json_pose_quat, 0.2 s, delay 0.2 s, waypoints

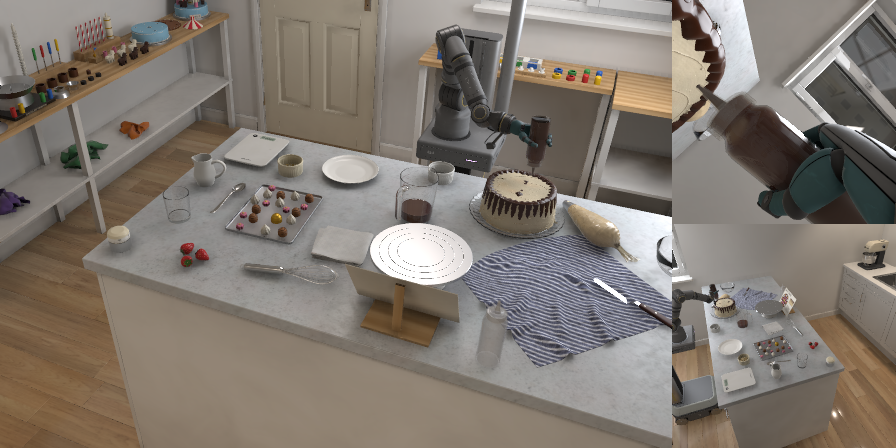R 456 364 247, 77 64 -4, -64 77 0, 32, tips 13 17 104, 18 66 105, 4 57 105. Base. Camera 2326 477 1162, -76 -32 -57, -39 92 1
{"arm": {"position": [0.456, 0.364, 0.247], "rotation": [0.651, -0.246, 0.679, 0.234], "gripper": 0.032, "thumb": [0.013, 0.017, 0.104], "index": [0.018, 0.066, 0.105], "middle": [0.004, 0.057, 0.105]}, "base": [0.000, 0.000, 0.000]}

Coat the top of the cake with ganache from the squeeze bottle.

{"arm": {"position": [0.487, 0.438, 0.243], "rotation": [0.649, -0.246, 0.680, 0.234], "gripper": 0.017, "thumb": [0.013, 0.024, 0.103], "index": [0.018, 0.064, 0.105], "middle": [0.004, 0.054, 0.104]}}
